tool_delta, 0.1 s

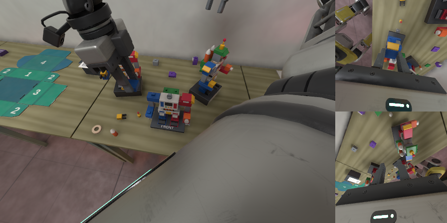R 152 126 484, -15 98 -15, 72 0 -69, 33. L -97 214 231, 21 98 -3, 15 0 99, 31. Base. Head -36 57. Camera 452, 0 84 54, 100 0 0

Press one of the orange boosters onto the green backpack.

R520505528498500490500 L487514516500500501470
